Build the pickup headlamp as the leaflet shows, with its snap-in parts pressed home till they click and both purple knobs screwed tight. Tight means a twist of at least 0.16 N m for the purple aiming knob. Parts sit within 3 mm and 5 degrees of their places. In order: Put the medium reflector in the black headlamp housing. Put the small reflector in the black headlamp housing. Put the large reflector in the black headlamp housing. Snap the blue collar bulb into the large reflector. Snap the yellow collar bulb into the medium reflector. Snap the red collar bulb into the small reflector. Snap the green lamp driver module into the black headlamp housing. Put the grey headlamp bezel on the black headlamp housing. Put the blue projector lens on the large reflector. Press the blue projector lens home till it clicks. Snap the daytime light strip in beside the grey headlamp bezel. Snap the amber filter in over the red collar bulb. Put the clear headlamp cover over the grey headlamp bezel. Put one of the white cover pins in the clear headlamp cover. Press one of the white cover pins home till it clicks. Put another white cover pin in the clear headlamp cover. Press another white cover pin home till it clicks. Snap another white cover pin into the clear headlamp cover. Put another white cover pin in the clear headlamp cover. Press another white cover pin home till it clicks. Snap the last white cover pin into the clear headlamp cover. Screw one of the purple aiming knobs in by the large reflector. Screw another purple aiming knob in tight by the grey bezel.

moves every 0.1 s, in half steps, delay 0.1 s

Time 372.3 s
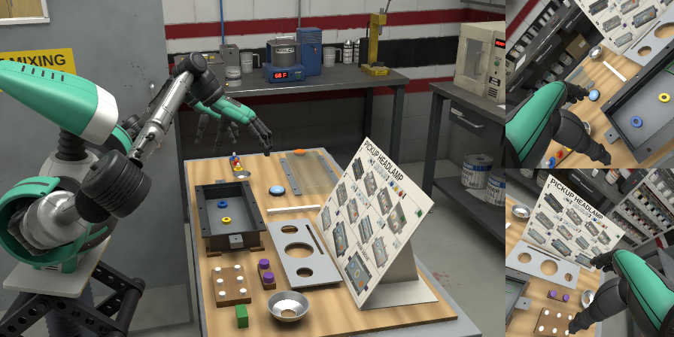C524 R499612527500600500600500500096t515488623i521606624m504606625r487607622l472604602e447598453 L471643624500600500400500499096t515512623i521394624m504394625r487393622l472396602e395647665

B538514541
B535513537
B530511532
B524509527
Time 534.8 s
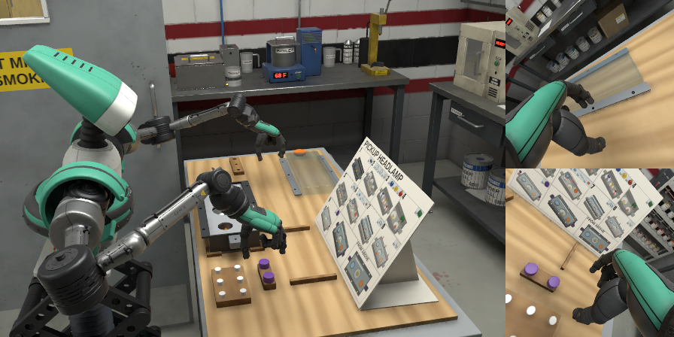C524 R505665492500600500599500516046t515505625i515589626m506544575r490540566l479539560e421634429 L517670655502600500406502467061t515491624i524416626m506415626r490460566l479460559e417650673

L551510596500492500500
L551512597500492500500
L551516596500492502500
L550520591502492500500
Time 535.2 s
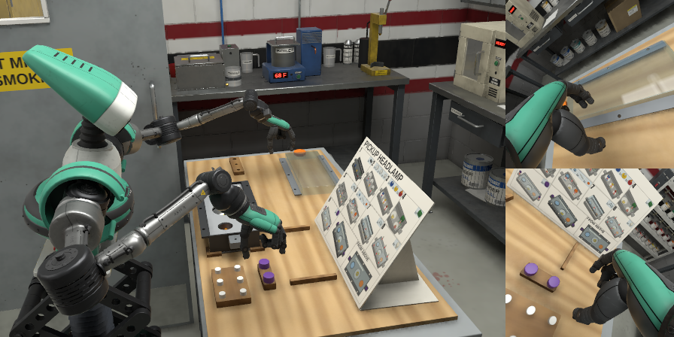C524 R505665492500600500599500516046t515505625i515589626m506544575r490540566l479539560e421634429 L527672674500600499408500462061t515491624i524416626m506415626r490460566l479460559e424649669

L541528572
L528532551502498498500
L516522527
hold
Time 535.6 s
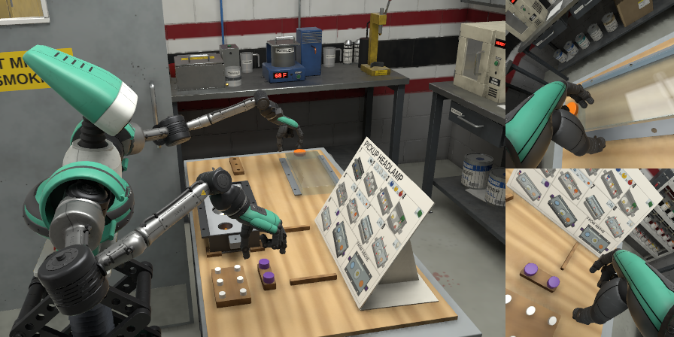C524 R505665492500600500599500516046t515505625i515589626m506544575r490540566l479539560e421634429 L534678688500600499409499459061t515491624i524416626m506415626r490460566l479460559e430648665

hold
hold
L500500500
B502504500
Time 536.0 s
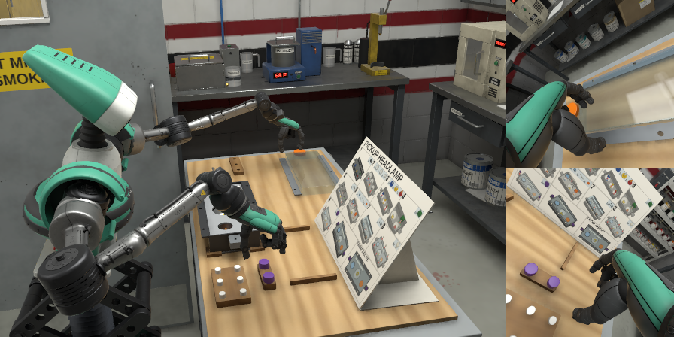C524 R505665492500600500599500516046t515505625i515589626m506544575r490540566l479539560e421634429 L535678688500600500409500459061t515491624i524416626m506415626r490460566l479460559e430648665

B508514500
B516528501
R502498511498500500500 L503508509 B523540501
B527546501
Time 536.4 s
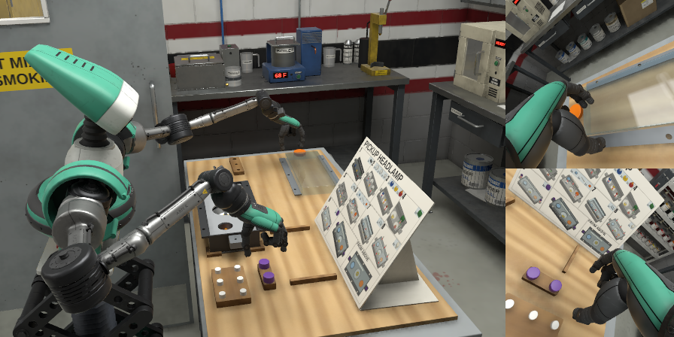C524 R508665499500600501599500516046t515505625i515589626m506544575r490540566l479539560e425634439 L537677695501600501409501459061t515491624i524416626m506415626r490460566l479460559e434648676

B527546501
B523540501
R497500491 B516528501
B508513500
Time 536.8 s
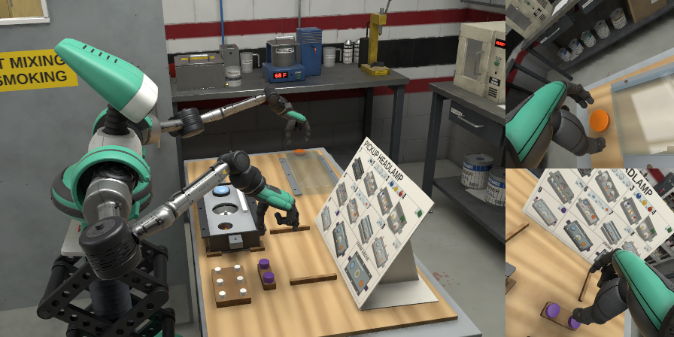C524 R516665520500600500599500516046t515505625i515589626m506544575r490540566l479539560e432634457 L545679717500600500409500459061t515491624i524416626m506415626r490460566l479460559e440648693

hold
hold
hold
hold
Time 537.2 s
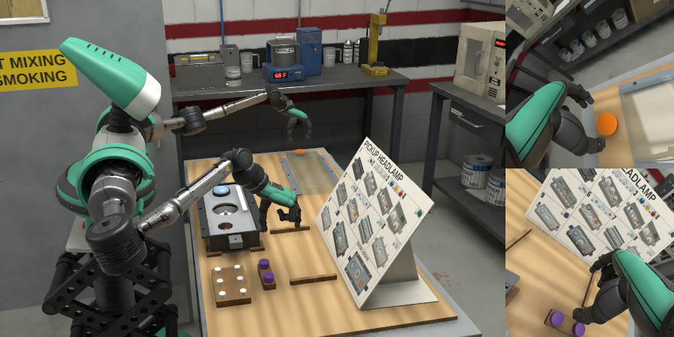C524 R516665520500600500599500516046t515505625i515589626m506544575r490540566l479539560e433634457 L545678717500600500409501459061t515491624i524416626m506415626r490460566l479460559e441648694

hold
hold
hold
hold
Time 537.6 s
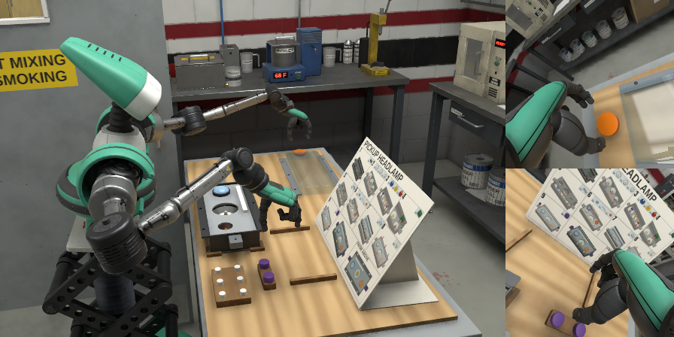C524 R516665521500600500599500516046t515505625i515589626m506544575r490540566l479539560e433634457 L545679718500600500409500459061t515491624i524416626m506415626r490460566l479460559e441648694

hold
hold
L502520500
L504540499
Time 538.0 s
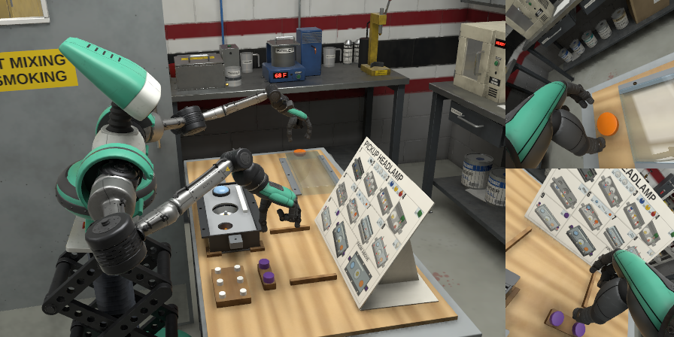C524 R516665521500600500599500516046t515505625i515589626m506544575r490540566l479539560e433634457 L545679718500600500409500459061t515491624i524416626m506415626r490460566l479460559e441649694

L504556499
L504556501
L500552502
L500540500
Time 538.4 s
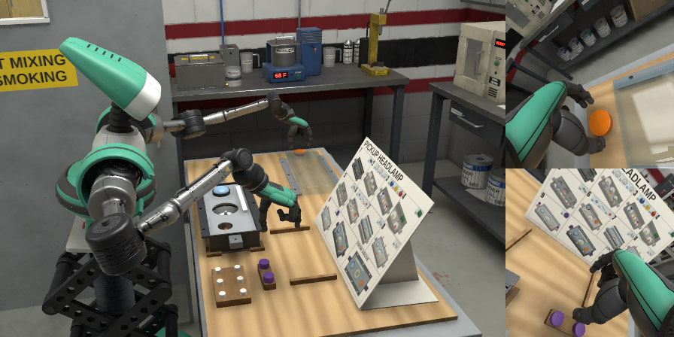C524 R516665521500600500599500516046t515505625i515589626m506544575r490540566l479539560e433634457 L546689718500600500409500459061t515491624i524416626m506415626r490460566l479460559e440653693

L500526500
L500514500
L498506500
hold
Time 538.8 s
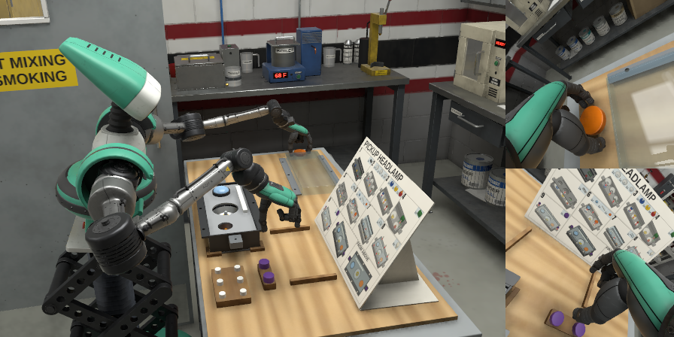C524 R516665521500600500599500516046t515505625i515589626m506544575r490540566l479539560e433634457 L546694718500600500409500459061t515491624i524416626m506415626r490460566l479460559e440655693

Lm500501500
hold
Lm500501499
L500500500t500495500i500504500m500505500
L500494500
L500492500m500505500
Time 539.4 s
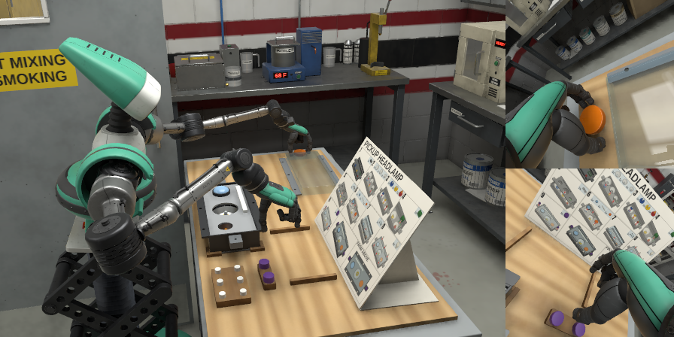C524 R516665521500600500599500516046t515505625i515589626m506544575r490540566l479539560e433634457 L546694717500600500409500459055t515489624i524418626m506418625r490460566l479460559e440654693

Lt500496500i500505500m500505500
Lt500496500i500505500m500505500
Lt500496500i500505500m500505500
Lt500496500i500506500m500505500
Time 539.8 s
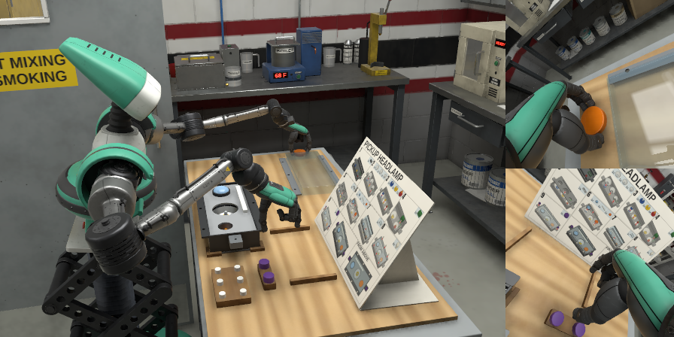C524 R516665521500600500599500516046t515505625i515589626m506544575r490540566l479539560e433634457 L546693718500600500409500459046t515485625i524424626m506423626r490460566l479460559e440654693

Lt500501500i500503500m500500499
Lt501494499i500503499m500503499r500500499
Lt501486498i499505498m500505498r500500497l500500498
Lt501480497i499508498m500508498l501500497
Lt501482497r500500497
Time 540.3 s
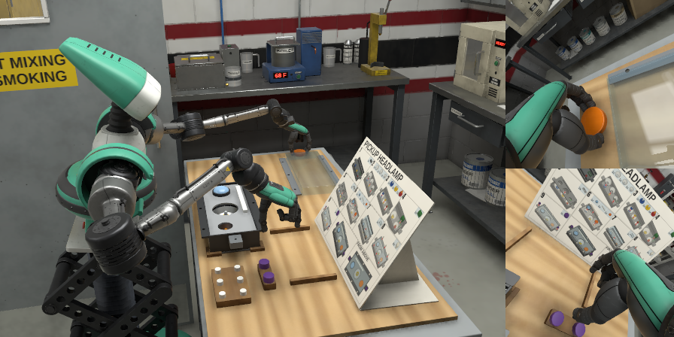C524 R516665521500600500599500516046t515505625i515589626m506544575r490540566l479539560e433634457 L546693718500600500409500459044t515484624i524425625m506424625r490460564l478460558e440654693

Lt501482497i499509499m500509498r500500497l501499498
Lr500500497l500500498
Lr500500497l500500498
Lr500500497l500500498
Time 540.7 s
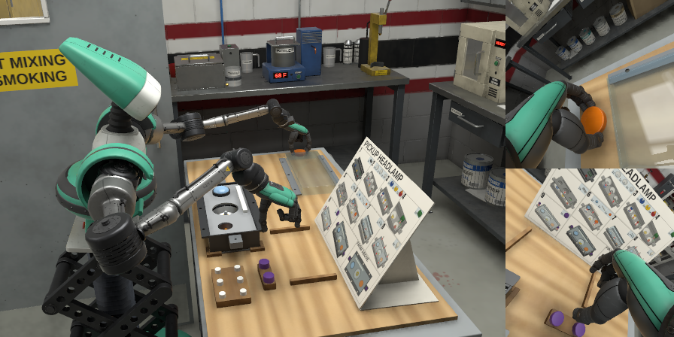C524 R516665521500600500599500516046t515505625i515589626m506544575r490540566l479539560e433634457 L546693718500600500409500459043t515483624i524425625m506425625r490460560l479460555e440654693

hold
Lr500499497l500499498
hold
L500484498
L499458496r499499499l500499498
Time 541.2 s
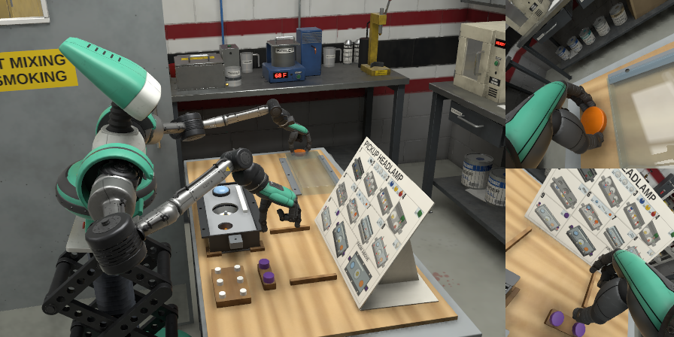C524 R516665521500600500599500516046t515505625i515589626m506544575r490540566l479539560e433634457 L546693717500600500409500459043t515483624i524425625m506425625r490459557l478459552e440654693

L500430478500502500500
L500416451500508500500
L501420423500514500500r500498499
L502436405500516502500e504482501
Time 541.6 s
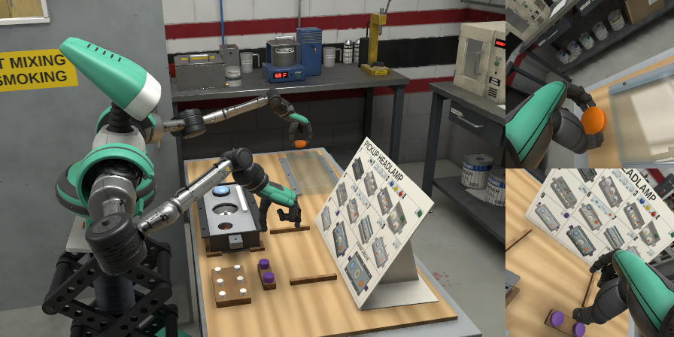C524 R516665521500600500599500516046t515505625i515589626m506544575r490540566l479539560e433634457 L546678709501600500407501463043t515483624i524425625m506425625r490458556l478458551e440650694

L500454392500518502500e507490497
L497466386500520502500
L493474383500520500500
L491482383498520500500
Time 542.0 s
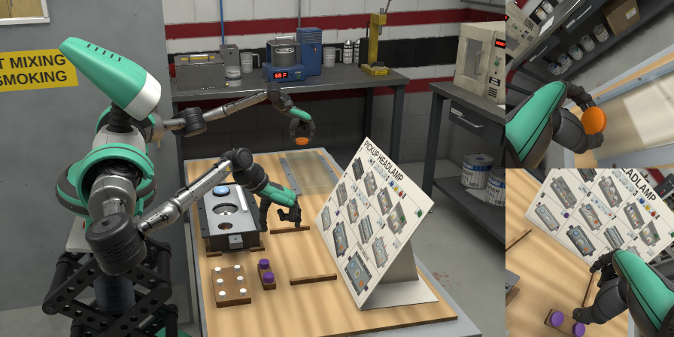C524 R516665521500600500599500516046t515505625i515589626m506544575r490540566l479539560e433634457 L545670687500600501403501475043t515483624i524425625m506425625r490457556l478458551e442650693

L485486382498522502500
L481490383500522502500
L475494382500522502500e510506489
L471496384500522500500e510506491
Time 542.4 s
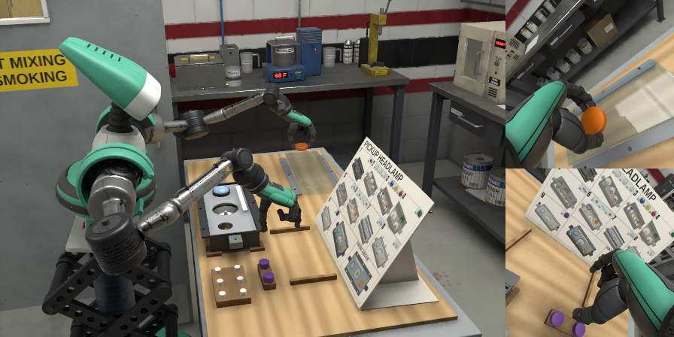C524 R516665521500600500599500516046t515505625i515589626m506544575r490540566l479539560e433634457 L541668663500600501401500490043t515483624i524425625m506425625r490457556l478458551e444652691

L467496385498524500500e510506489
L462498388500524502500
L458498389500524502500
L454500389500524502500
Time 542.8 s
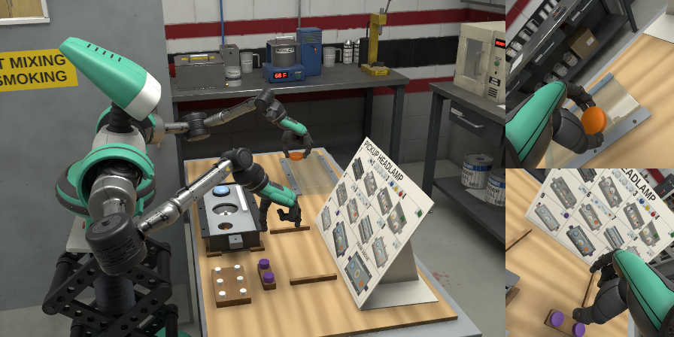C524 R516665521500600500599500516046t515505625i515589626m506544575r490540566l479539560e433634457 L534667640500600501400500507043t515483624i524425625m506425625r490457556l478458551e446653688

L451502392498522500500
L449504394500522500500
L444504395500524502500
L443502395500524502500
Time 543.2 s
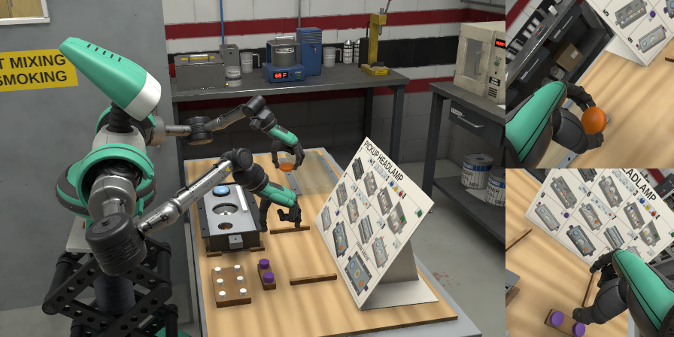C524 R516665521500600500599500516046t515505625i515589626m506544575r490540566l479539560e433634457 L523668618500600500403500522043t515483624i524425625m506425625r490457556l478458551e449656683

L440504399500522502500e521504473
L438506400500522500500
L436504400500522500500
L432506399500522502500
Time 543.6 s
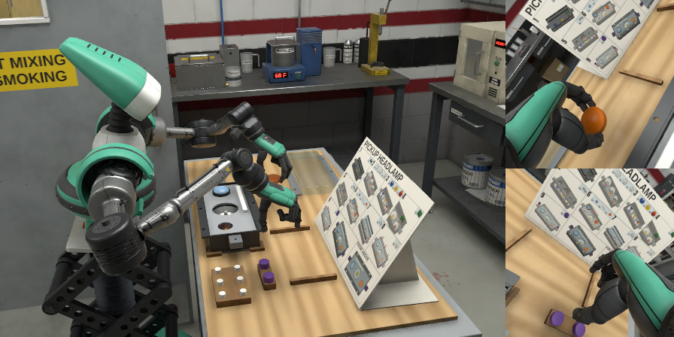C524 R516665521500600500599500516046t515505625i515589626m506544575r490540566l479539560e433634457 L510669598501600500407500537043t515483624i524425625m506425625r490457556l478458551e454657677

L431506401500520502500
L431508403498520500500
L431508405500520500500
L428510407500518500500
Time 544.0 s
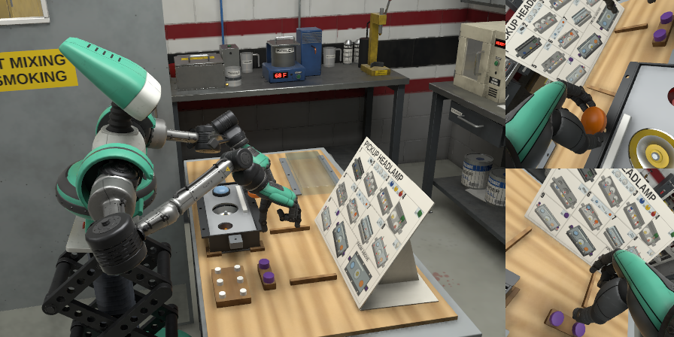C524 R516665521500600500599500516046t515505625i515589626m506544575r490540566l479539560e433634457 L496670578500600500413500550043t515483624i524425625m506425625r490457556l478458551e459659666

L428512407500516500500e524496441
L428514407498514500500e525476445
L435518418e523476447
L448526437500504502500e514492452
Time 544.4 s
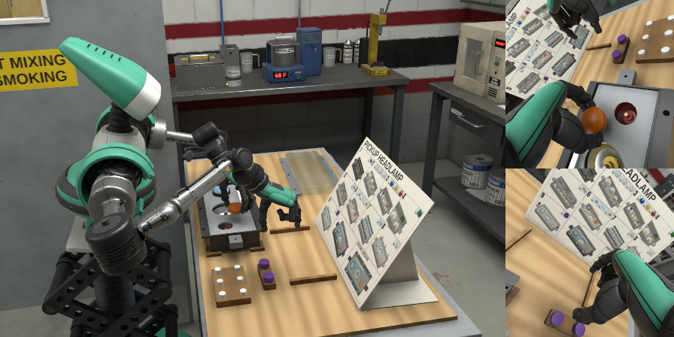C524 R516665521500600500599500516046t515505625i515589626m506544575r490540566l479539560e433634457 L483672562501600500418501558043t515483624i524425625m506425625r490457556l478458551e463657657

L466524460
L487510482
L497502495
hold
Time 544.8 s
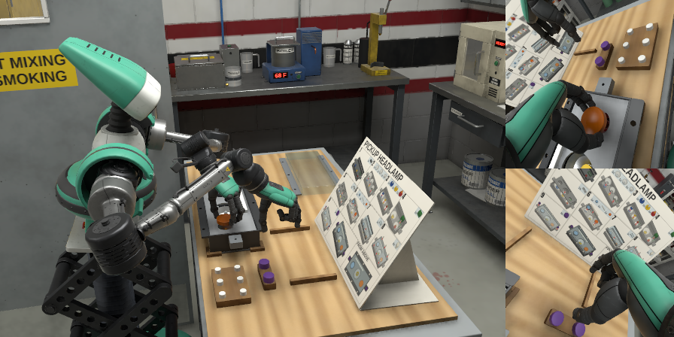C524 R516665521500600500599500516046t515505625i515589626m506544575r490540566l479539560e433634457 L477676555500600500419500558043t515483624i524425625m506425625r490457556l478458551e465656650

hold
L498502498501500496500
L497506495501500492500
L496510497501500492500
L498514500
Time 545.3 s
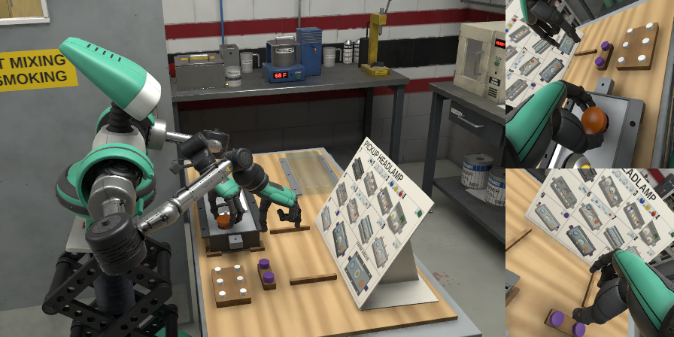C524 R516665521500600500599500516046t515505625i515589626m506544575r490540566l479539560e433634457 L477677554503600501419502558043t515483624i524425625m506425625r490457556l478458551e465656650

L500514500
L500510500
hold
hold
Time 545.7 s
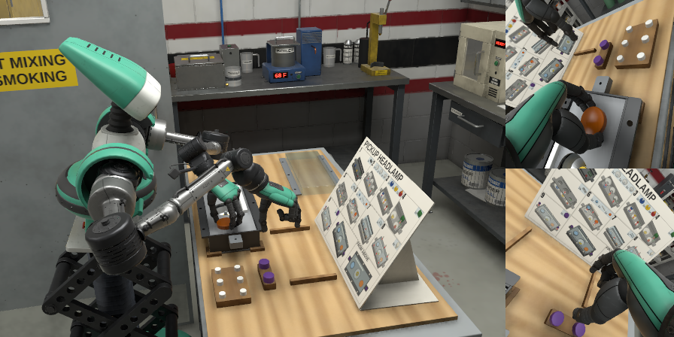C524 R516665521500600500599500516046t515505625i515589626m506544575r490540566l479539560e433634457 L477679554504600501419503558043t515484624i524425625m506425625r490457556l478458551e465657650

Lt501487498i499507499m500506499
Lt500495500i500502500m500502500
Lt500501500i500499500m500499500
Lt500501500i500499500m500499500
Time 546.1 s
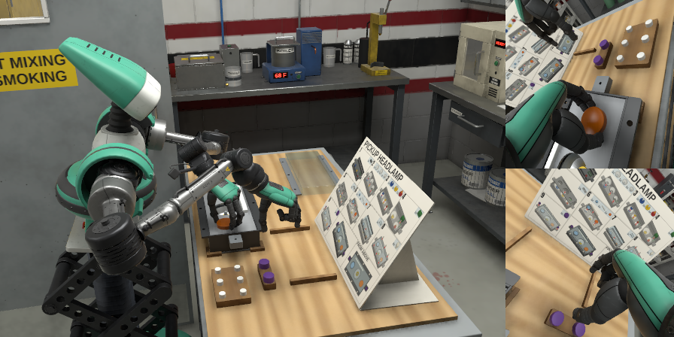C524 R516665521500600500599500516046t515505625i515589626m506544575r490540566l479539560e433634457 L477679554504600501419503558045t515484624i524425626m506424625r490457556l478458551e465657650

Lt500502500i500498500m500498500
Lt500502500i500498500m500498500
Lt500505500i500494500m500496500r500501501l500501501
Li500495500m500496500r500501502
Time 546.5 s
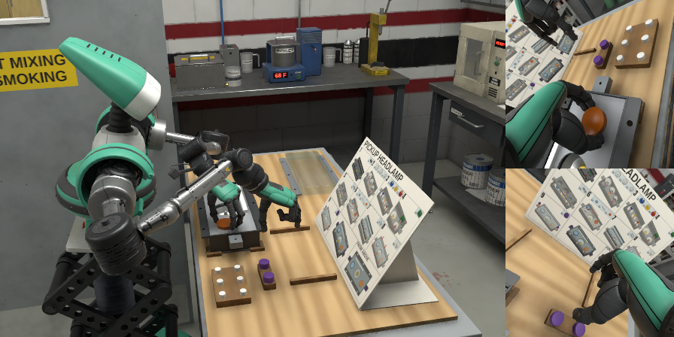C524 R516665521500600500599500516046t515505625i515589626m506544575r490540566l479539560e433634457 L477679554504600501419503558050t515486624i524422626m506421625r490457556l478458551e465657650

Lt500505500r500502506l500501504
L500502502r500501504l501503505
Lt501503500r500502507l501501506
Lr500501505
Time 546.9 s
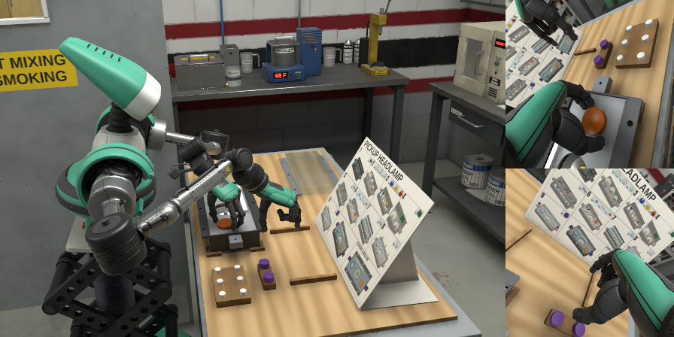C524 R516665521500600500599500516046t515505625i515589626m506544575r490540566l479539560e433634457 L477679554504600501419503558055t515489624i524418626m506418625r490459561l478461556e465657650

Ll500499503
Lr500500502l500500502
L500498500
L500490500
L498480500t500501500
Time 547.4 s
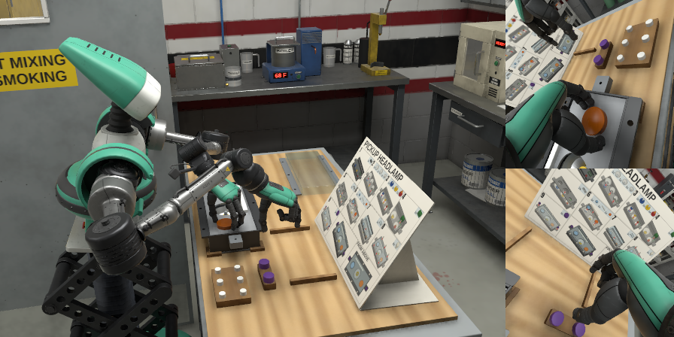C524 R516665521500600500599500516046t515505625i515589626m506544575r490540566l479539560e433634457 L477679554504600501419502558057t515490624i524418626m506418625r490460566l478461559e465657650

L496474501t500498500
L491474505502500500500
L484482513503500505500e505474505
L475492518505500507500e506464515
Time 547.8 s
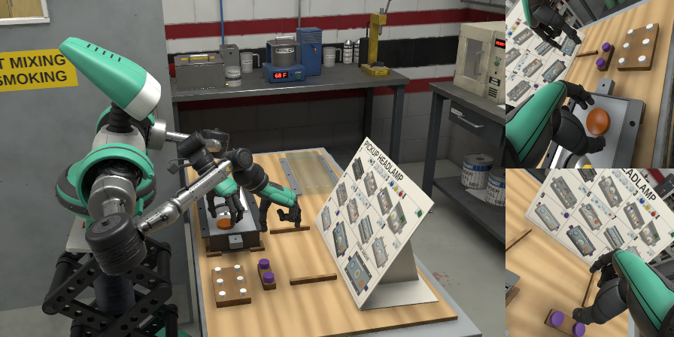C524 R516665521500600500599500516046t515505625i515589626m506544575r490540566l479539560e433634457 L476674555503600502419502558056t516489624i524418626m506418625r490460566l478461559e466654650

L472500524507500509500e505458519
L472502524507498509500e503462517
L481506515505498507500e502478512
L493512505
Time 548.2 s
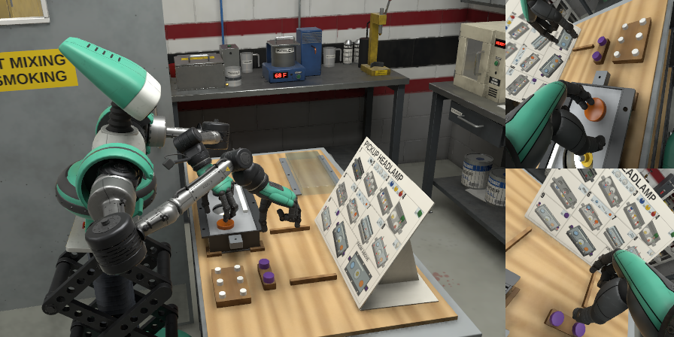C524 R516665521500600500599500516046t515505625i515589626m506544575r490540566l479539560e433634457 L470674560498600506418495558055t516489624i524418626m506418625r490460566l478461559e466647653

L498518500
L500520500
L500524502
L500530502
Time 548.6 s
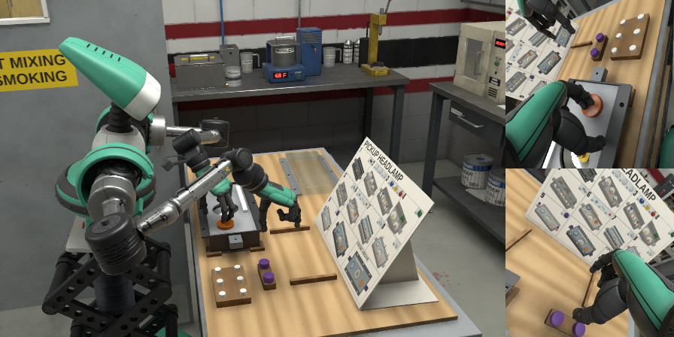C524 R516664521500600500599500516046t515505625i515589626m506544575r490540566l479539560e433634457 L470676560498600505418496558055t516489624i524419625m506419625r490460566l478461559e466648654

hold
L500526502
L500514502i500497501m500498500
L498504502
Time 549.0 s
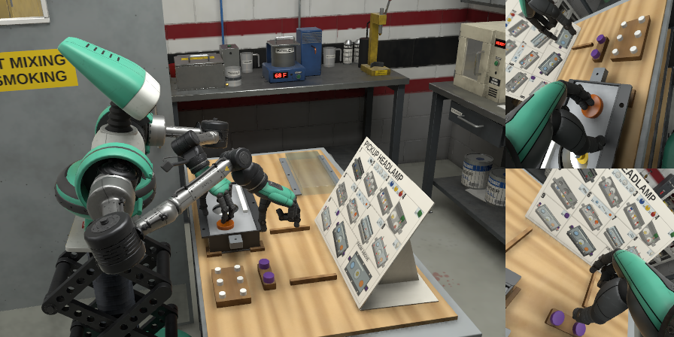C524 R516665521500600500599500516046t515505625i515589626m506544575r490540566l479539560e433634457 L470676559500600503418498558054t516489624i523420625m506419625r490460566l478461559e466649655

L500502502i500497501m500498501
Lm500500501
Lm500501500
L500506500
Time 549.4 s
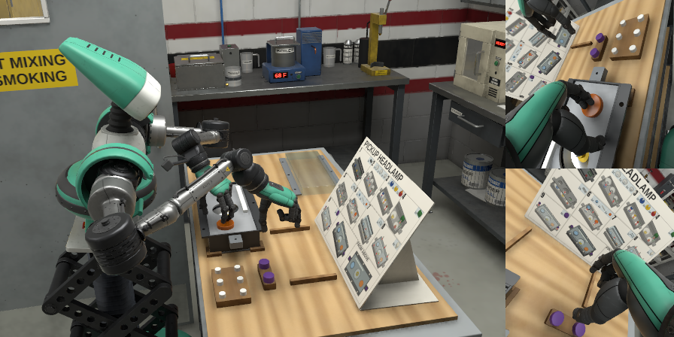C524 R516665521500600500599500516046t515505625i515589626m506544575r490540566l479539560e433634457 L470676560498600505419495558056t516489624i524419626m506417626r490460566l478461559e466648654

Li501497500
L500492500
L500470500e505474495
L500460500i500499500e507462497
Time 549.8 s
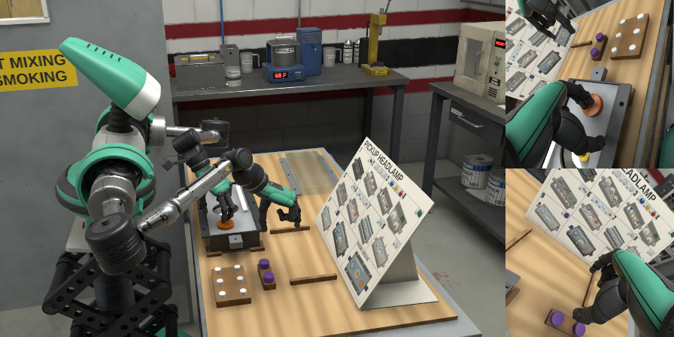C524 R516665521500600500599500516046t515505625i515589626m506544575r490540566l479539560e433634457 L470674560497600506419494558057t516489624i524416626m506418625r490460566l478461559e467646653

L500472500i499502500
hold
hold
Li500501500
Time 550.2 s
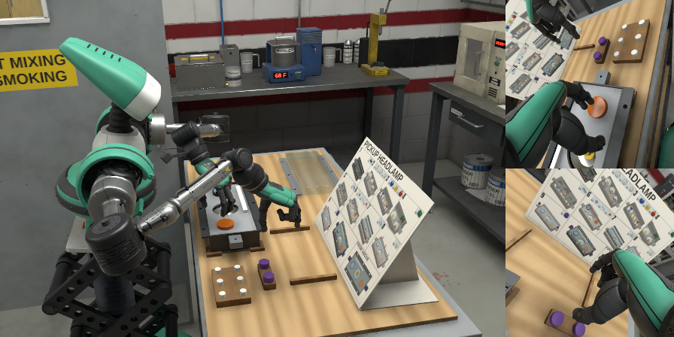C524 R516665521500600500599500516046t515505625i515589626m506544575r490540566l479539560e433634457 L470670560497600506419494558056t516489624i523418626m506418625r490460566l478461559e467643653

hold
Lt499502501i499497501m500505499
Lt499509501i497489501m499518489
Lt499517500i494481499m499532472
Lt500520498i494481497m500531458
Lt501515498i495487497m501520465
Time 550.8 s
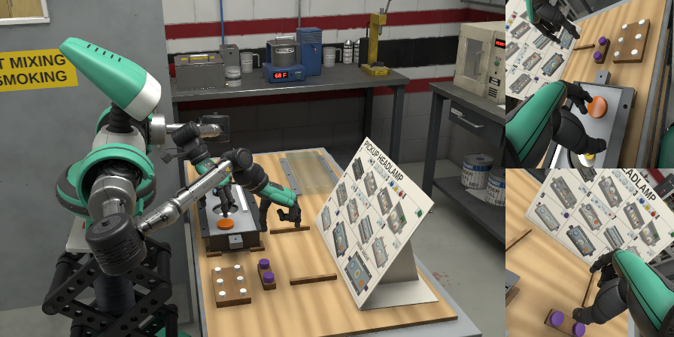C524 R516665521500600500599500516046t515505625i515589626m506544575r490540566l479539560e433634457 L470671560497600506419494558062t515501625i519403626m504444606r490460566l478461559e467643653

hold
Lt500503499m500502493
Li499500500m500500495
Lm500500496
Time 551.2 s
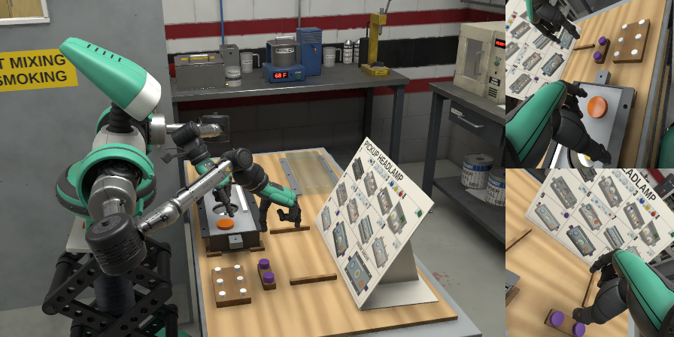C524 R516665521500600500599500516046t515505625i515589626m506544575r490540566l479539560e433634457 L470671560497600506419494558071t515512623i516394623m506457578r490460566l478461559e467643653

hold
hold
L520500524t500492502i500508502
L543500548t500487502i500514502
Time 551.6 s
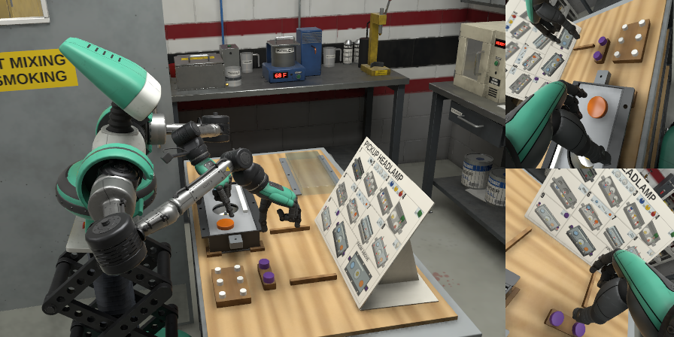C524 R516665521500600500599500516046t515505625i515589626m506544575r490540566l479539560e433634457 L470671560497600506419494558071t515512623i515394624m506457575r490460566l478461559e467643655

L561500571498496500500t500490502i500510502
L568500580498490500500t500493501i500506501m501500498r500500499l501500499
L573502587498486500500t500500499i500501500m500500499r500500501l501500500
L573502587498486500500t500498499i500503499r500500501
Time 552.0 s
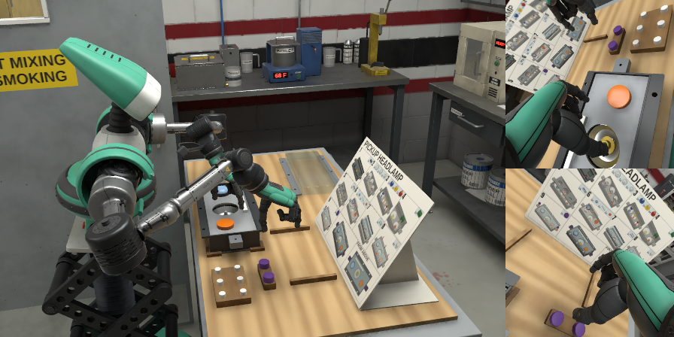C524 R516665521500600500599500516046t515505625i515589626m506544575r490540566l479539560e433634457 L483671574497600506416494554054t515500625i515407626m506457574r490460566l479461559e461646669

L573502587498486500500t500498499r500500501l500500501e461502566
L572500589498486500500t500495500i500503500
L570500589496486499500t500491501i500507501r500500499l500500499
R501500506 L570502591496484497500t500498500i500501500l500501500
